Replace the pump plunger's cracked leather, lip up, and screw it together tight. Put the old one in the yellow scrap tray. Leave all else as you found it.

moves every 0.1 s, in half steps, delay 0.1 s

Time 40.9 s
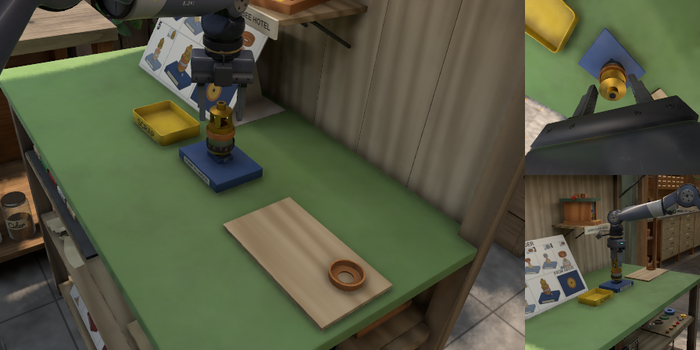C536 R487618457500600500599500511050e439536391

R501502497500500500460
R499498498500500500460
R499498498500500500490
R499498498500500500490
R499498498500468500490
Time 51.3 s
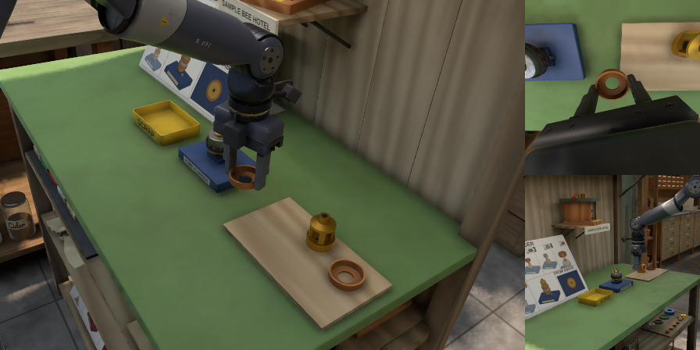C536 R502630417500600500579500439056e447526371

R531538415
R520542442
R508542469
R502534489
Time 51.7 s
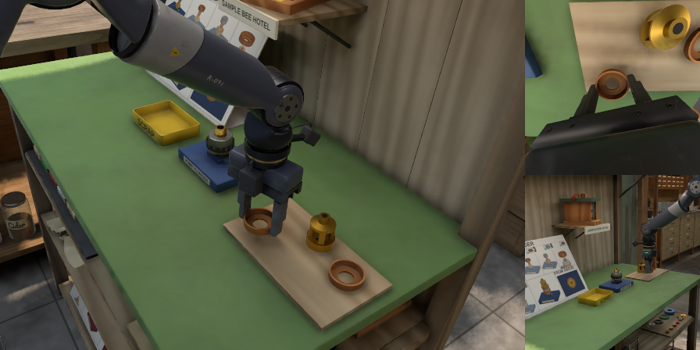C536 R507639402500600500579500439056e452528367

R501520496500500500514
R499508498
hold
R498500501
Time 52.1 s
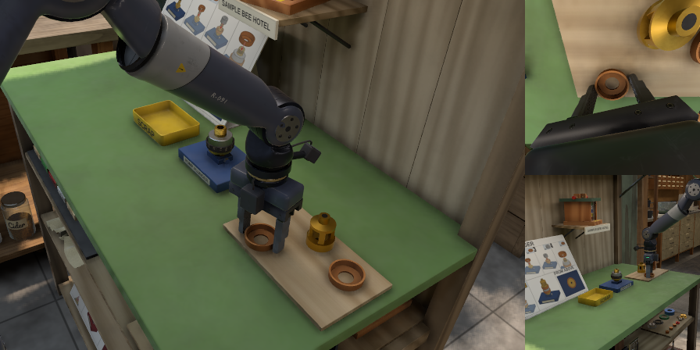C536 R507643401500600500579500439069e453529368

hold
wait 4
R497498499
hold
hold
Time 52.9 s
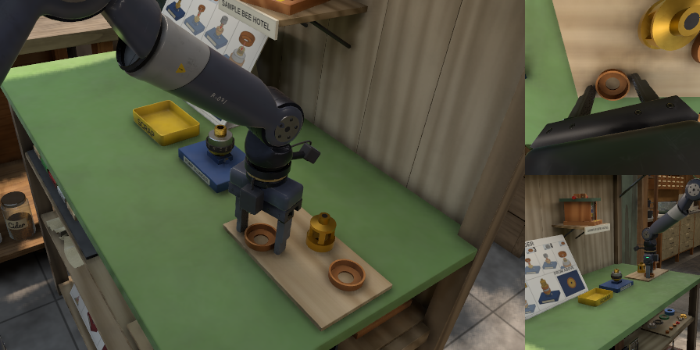C536 R507643401500600500579500439070e453529368

hold
R498476501
R498452505
R491442522
R481446543500500500495
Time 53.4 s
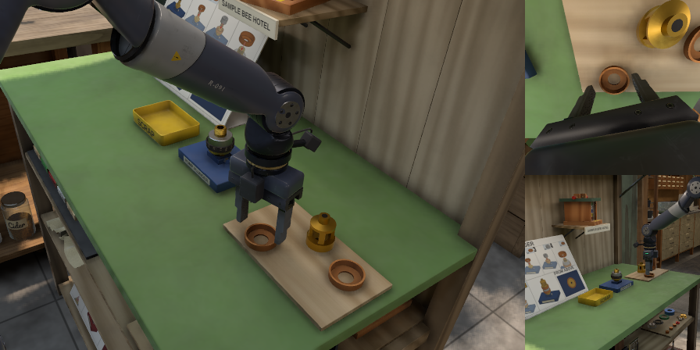C536 R506635403500600500579500439070e450526367

R473454567
R468464584500500500496
R467468591
R465468591500500500497
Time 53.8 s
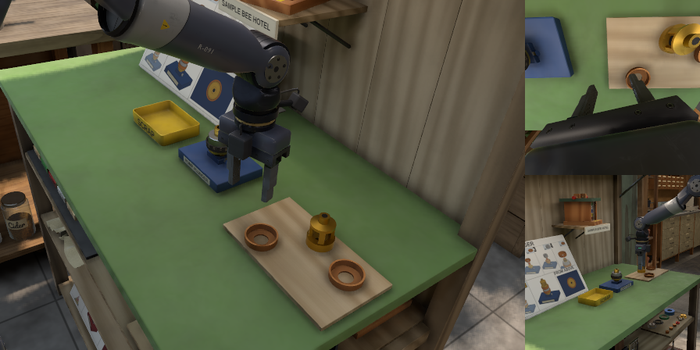C536 R500627421500600500579500439061e445526374

R465468591
R464468589502500499493
R464468589
R466468589
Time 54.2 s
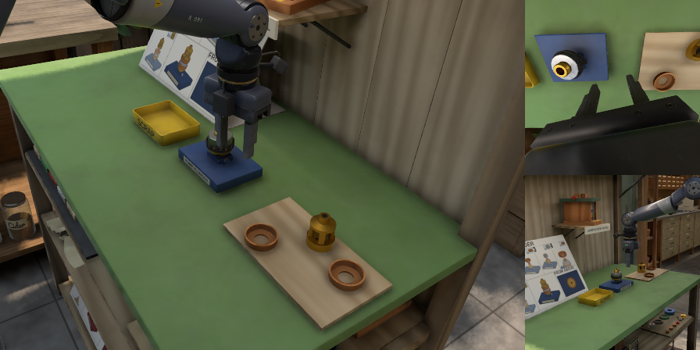C536 R492620441501600500579499438051e440529382

R469474581
R472486571
R482506545
R491522522
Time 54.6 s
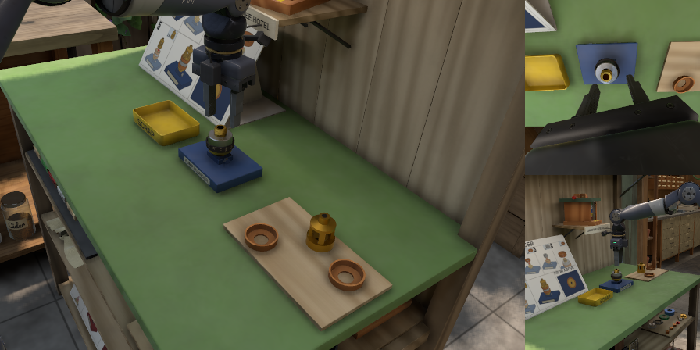C536 R487617456501600500579499438051e439535390

R498518507
hold
hold
R499498496
R499500496
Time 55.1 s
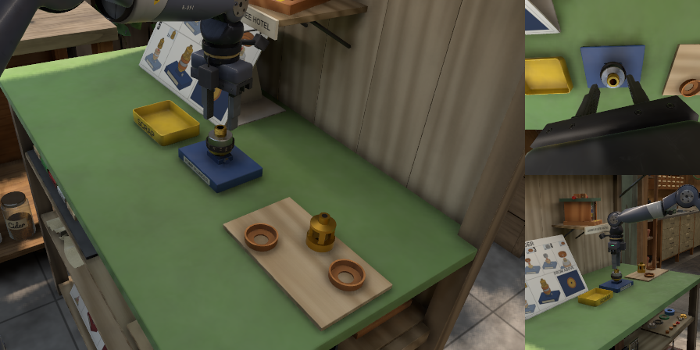C536 R486620457501600500579500438051e439536392

R499512496
R501526497
R501534497
R499534496
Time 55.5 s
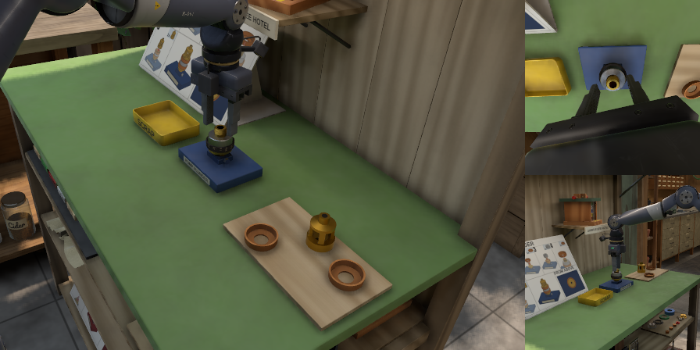C536 R487625457500600500579500439051e440538392

R499526496
R499518498
R499508498
hold
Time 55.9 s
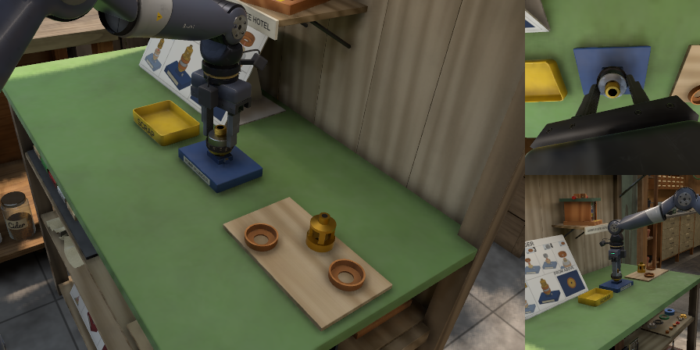C536 R486629457500600500579500439051e440539393

hold
R499500498500500500494
hold
hold
R499500498501500502494
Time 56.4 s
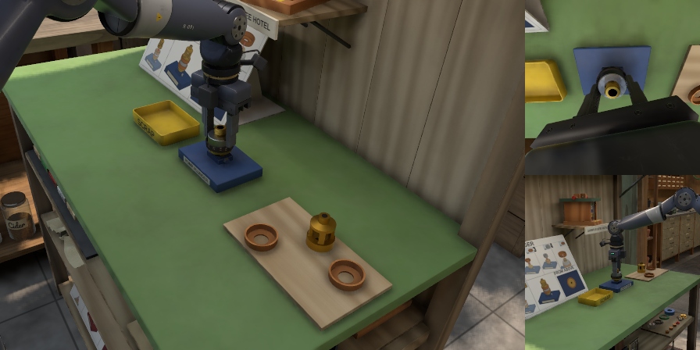C536 R486629457501600500579500439048e440539393

hold
hold
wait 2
R499498498510500492500
R501498497520500484500
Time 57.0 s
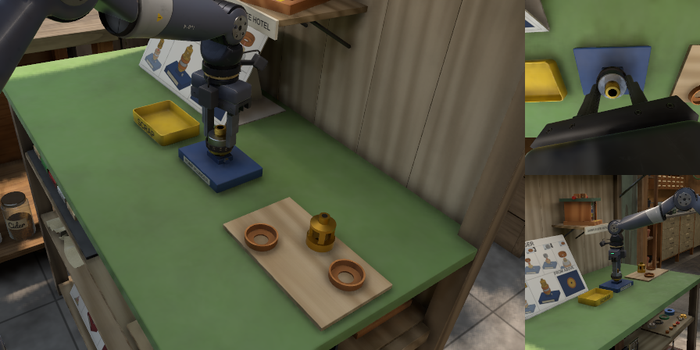C536 R486629457501600501579500438048e440537392

R501496497524500483500
R502494499522500484500
R500482500513502489500
R500466500
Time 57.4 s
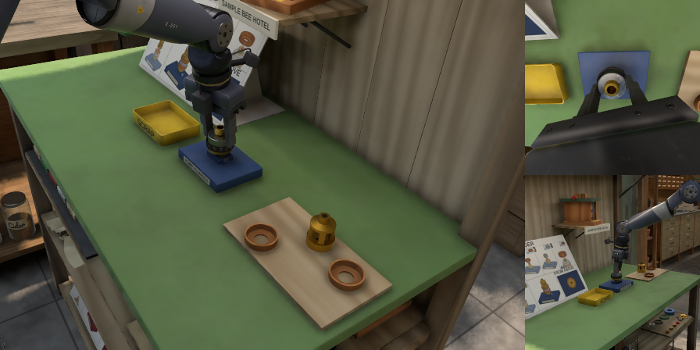C536 R487629457513598517579500439047e436530387

R499456498
R499452498
R499454498
R499462498
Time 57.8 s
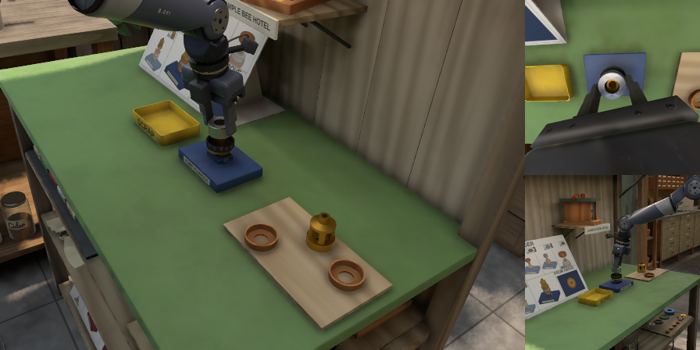C536 R487620457514598517578500438047e434526385

R499478498
hold
hold
hold
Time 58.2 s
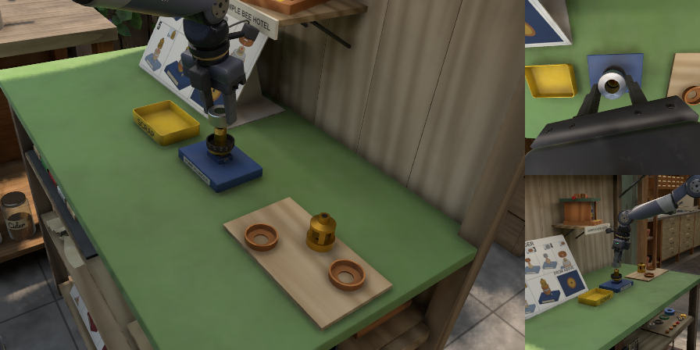C536 R487616457514598517578500438047e433526384

R507488489
R516480479
R532494459
R547514443
R558526430
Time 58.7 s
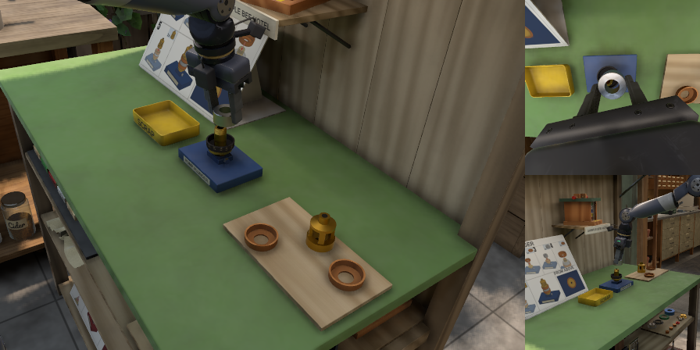C536 R492616451514598517578500438047e436524380

R561530427
R560532425
R560530425
R560532425
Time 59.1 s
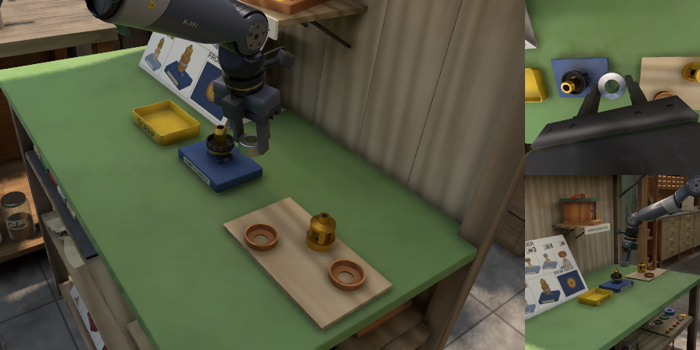C536 R505623436513598517579500438047e444526375

R559532428
R552538437
R539546450
R522546471
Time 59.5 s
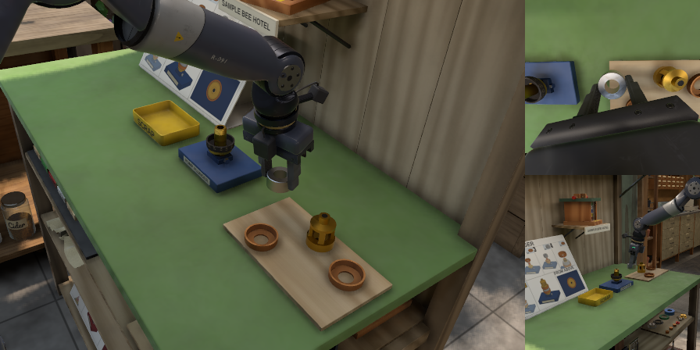C536 R517631422513598517579500438047e452530371

R508542487
R501530496
R497520499500500500514
R497508499
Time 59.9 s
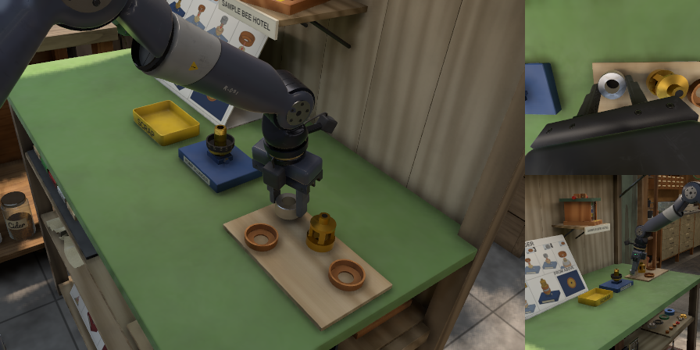C536 R520640419514598517578500438047e455533372

hold
hold
hold
hold
R498474501
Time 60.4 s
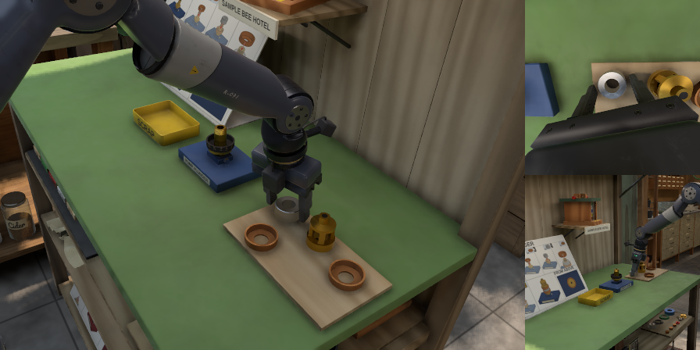C536 R520641419514598517579500438061e455533372

R495450504
R483440517
R466444536500500500505
R450452556502500499500
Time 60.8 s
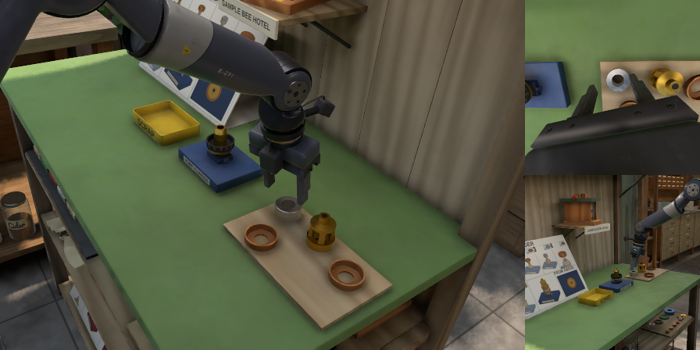C536 R516630423514598517578500438063e450528371

R439460568
R433464573
R433466575500500500504
R433466575502500499500
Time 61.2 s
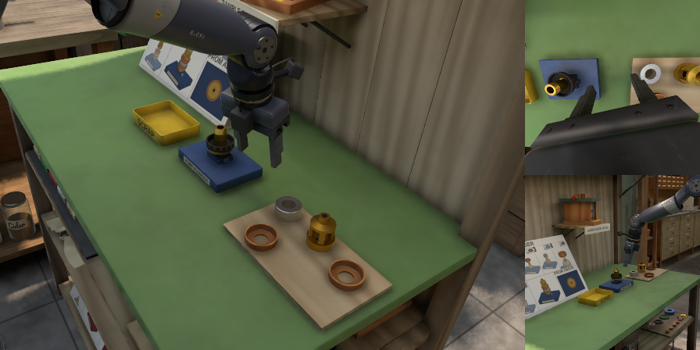C536 R502622439514597518578500438070e441525377

R434466572
R441472566
R448482557
R465504538
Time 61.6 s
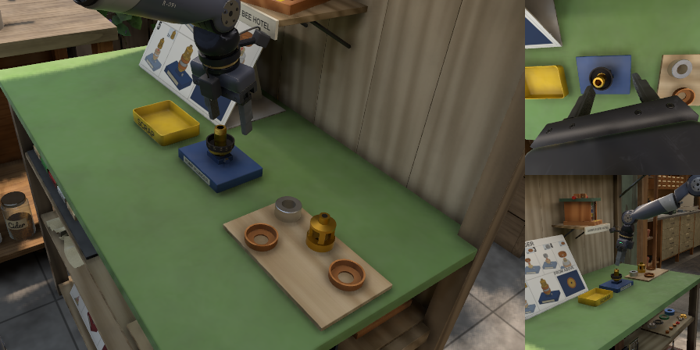C536 R489616454515597518578500438070e434524382

R481522519502498499500
R494518506
R497504499
hold
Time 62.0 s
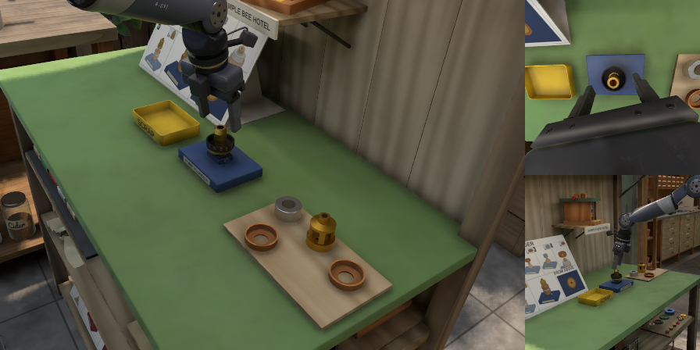C536 R487619457515597519579500439070e434526384

hold
hold
hold
R501498497
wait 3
R499516496500500500496
R499536496
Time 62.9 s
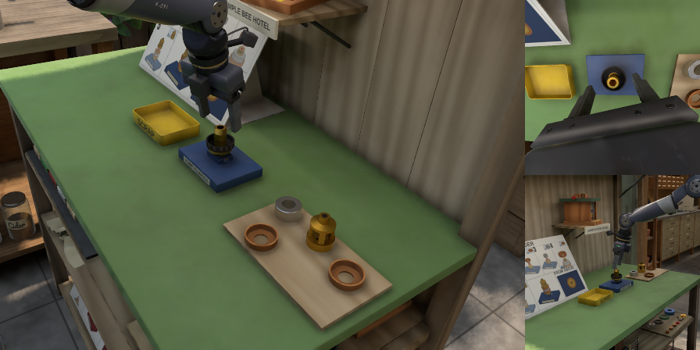C536 R487620457515597519579500439069e434526384

R499546498
R499544498
R499534498
R501522497
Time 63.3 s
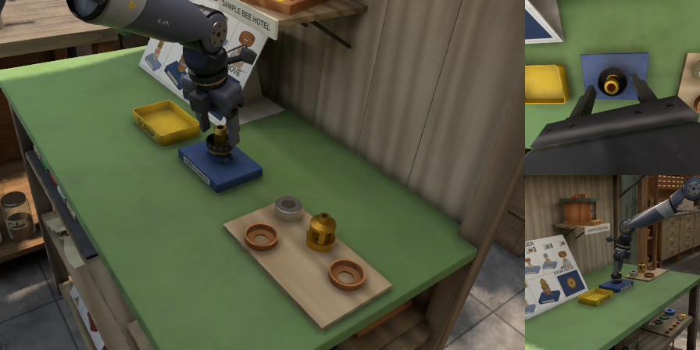C536 R487629457515597519579500439066e436530387

R499510498
R499502498
hold
R499498496500502500460
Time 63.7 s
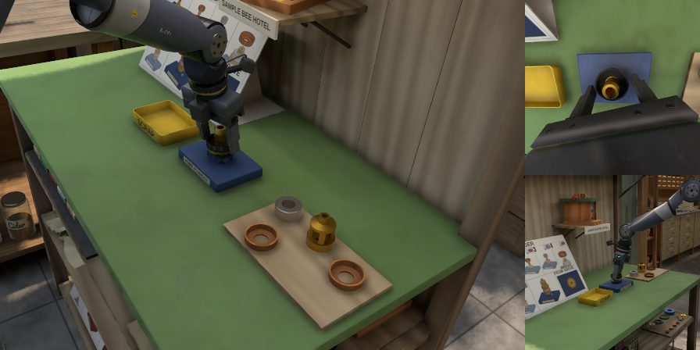C536 R487632457515597519579500439066e436530388

R499498498500502500460
R499498498500500500460
R499498498500500500460
R501498497500500500490
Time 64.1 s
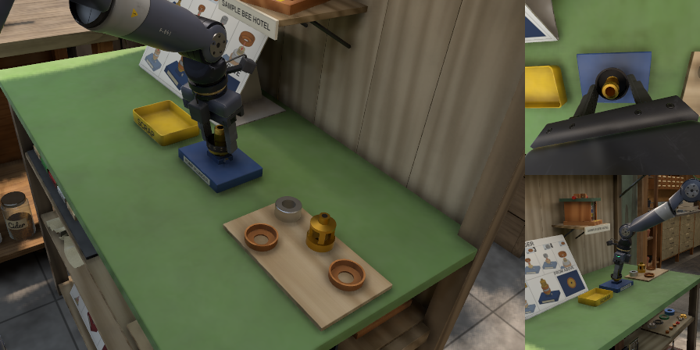C536 R487632457515597518579500438055e436530388

R501498497500500500490
R499498498502500499490
hold
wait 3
R501482497
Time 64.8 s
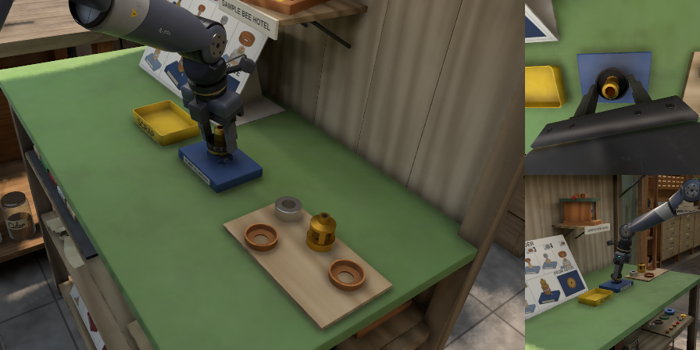C536 R487632457515597519579500438055e436530387

R501464497
R499452498
R499452498
R499456498
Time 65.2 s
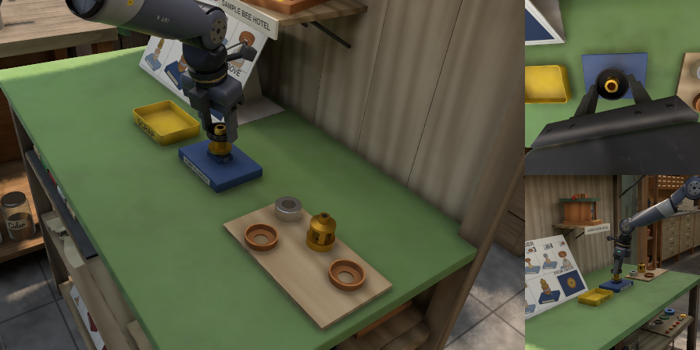C536 R487624457515597519579500438055e435528386

R500462500
R490466508
R477474519
R457494541
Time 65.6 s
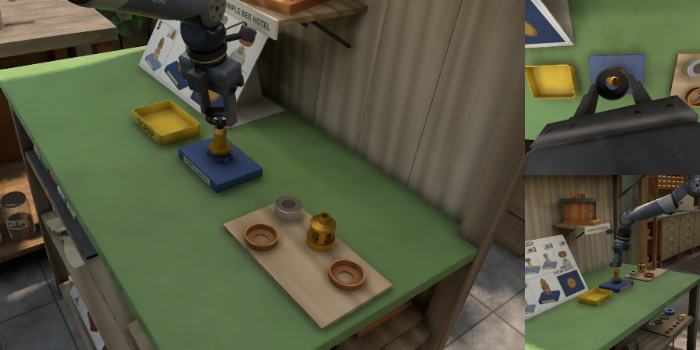C536 R484616459515597519578500438055e432525384

R439516560
R429526570
R426526571
R424528574
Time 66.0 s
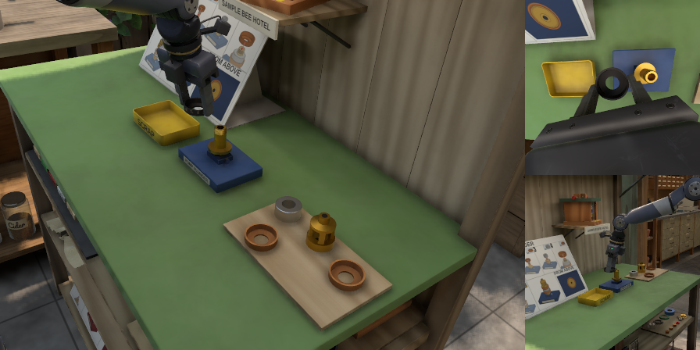C536 R472620472515597519578500438055e428528391

R426528571
R427530571
R436532563
R457538541
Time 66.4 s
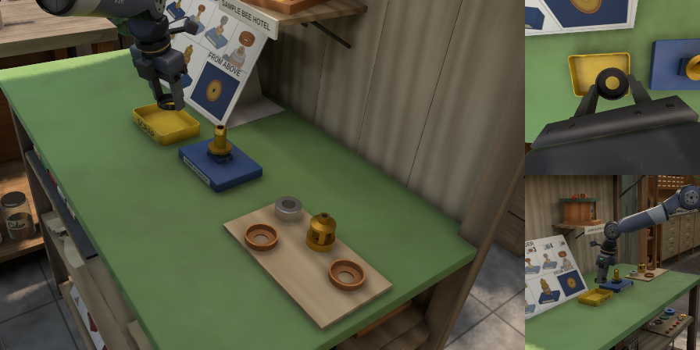C536 R454628489515597519578500438055e421539404

R478538521
R491524505
R497506499
hold
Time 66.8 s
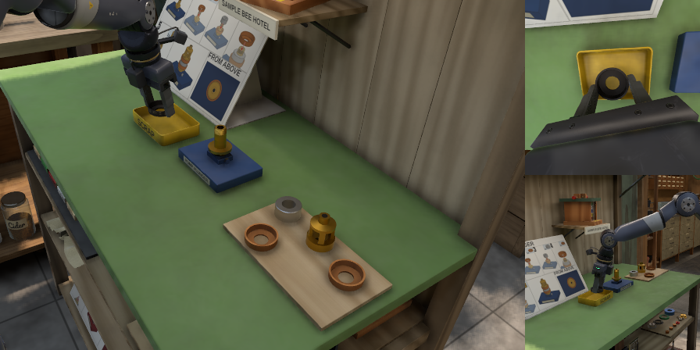C536 R451634492515597519578500438055e420543407

hold
R518504504
R535512509
R530530506
R513544502
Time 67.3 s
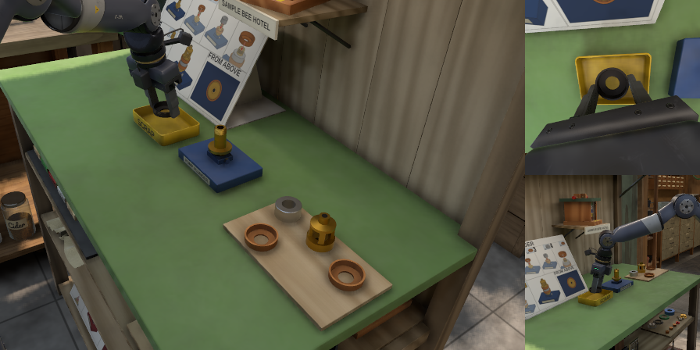C536 R456636494515597519578500438055e423548409

R504540499
R501526497500500500510
hold
R499502498
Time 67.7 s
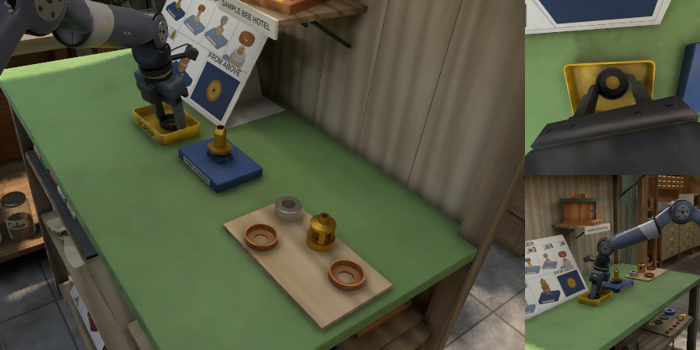C536 R457644494515597519578500438065e423551410

hold
hold
hold
R501474497
R501444497
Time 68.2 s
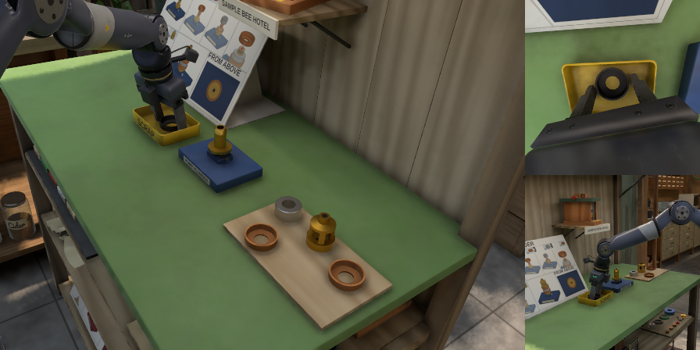C536 R457642494515597519579500438065e423551410

R499416498
R501402496500500500504
R504402492
R511416483
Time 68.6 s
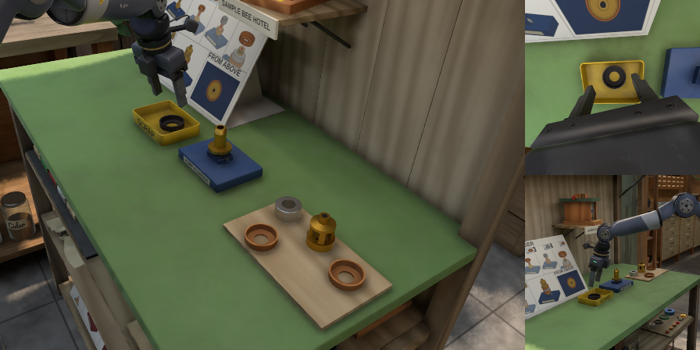C536 R457623494515597519579500438069e422543406

R528446460498500501500
R545474437497500503500
R558490420495500504500
R564496411495500504500
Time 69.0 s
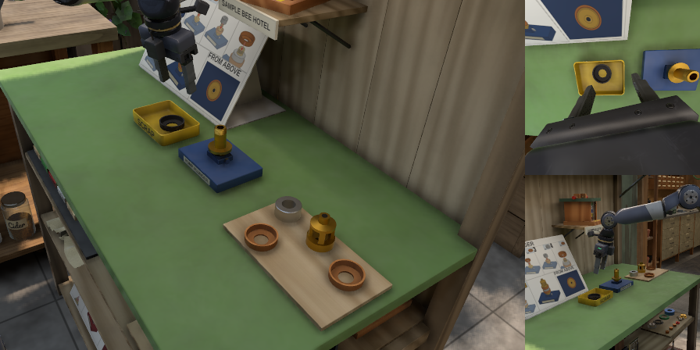C536 R466615482513598517579500438069e425534398

R565498409
R564498411497500503500
R563498409495500504500
R565498409494500502503
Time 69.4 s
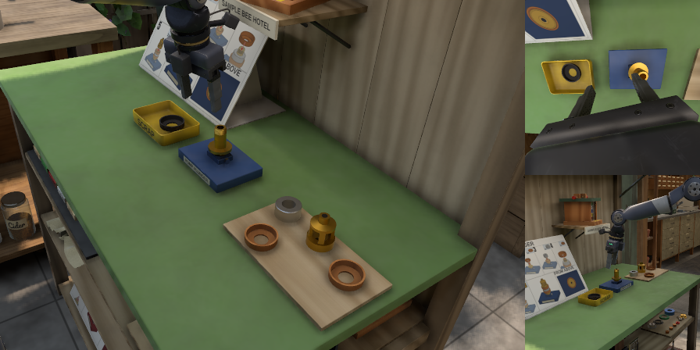C536 R480615463511598514579500438069e432528388

R565498409494500502500
R564498411495500504500
R564498411497500503500
R564500411495500504500
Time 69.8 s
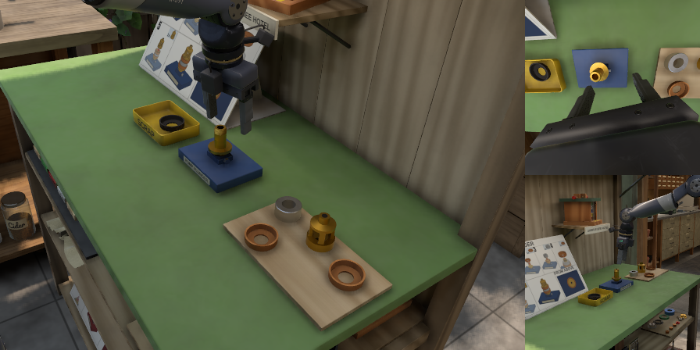C536 R494615444508599511579501438072e438525379

R564498411
R562498412494500502500
R562498412494500502500
R564500411495500504503
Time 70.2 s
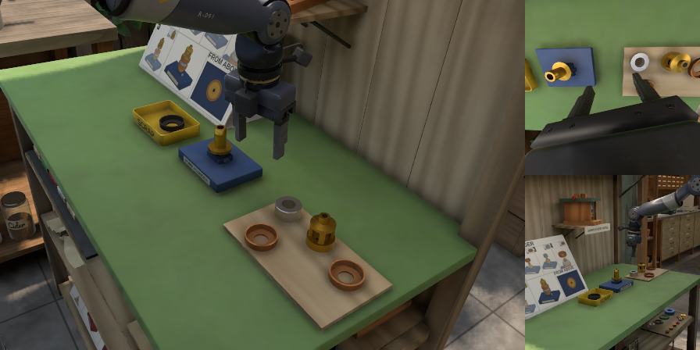C536 R509615425506600508579500439072e445524371

R563498409
R564498411496500501500
R564500411494500502500
R564500411494500502500
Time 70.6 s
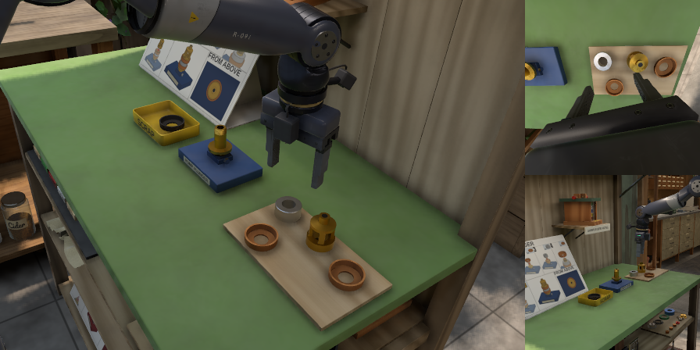C536 R521615408504600505579500439075e450525366

R563498409495502504500
R563500409495502504500
R560504417496500501500
R552510426496500501500
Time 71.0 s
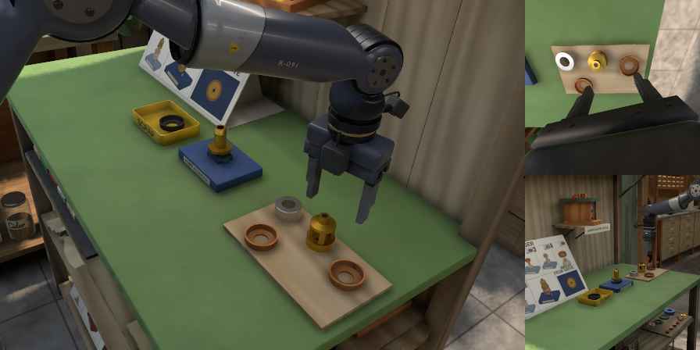C536 R537616386501600502579500438075e461532357

R537526449
R520544472498500501500
R505556490
R499558496
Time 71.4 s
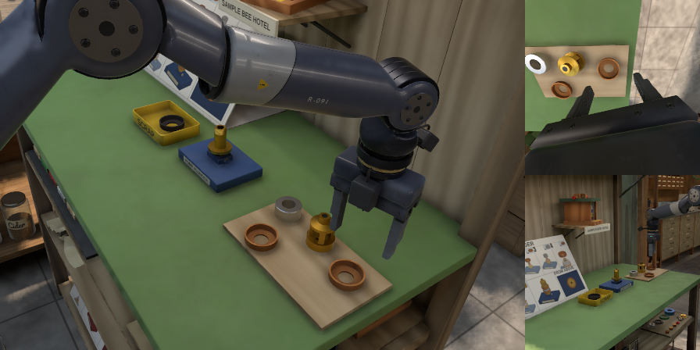C536 R542625379500600500579501438075e467538355

R497554499
R498546501
R498524501
hold
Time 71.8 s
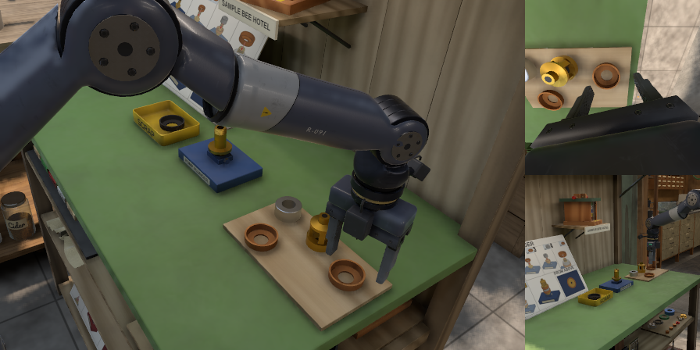C536 R542634379500600500579500438075e469541356

R497498499
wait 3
R498498501
hold
hold
R497498499
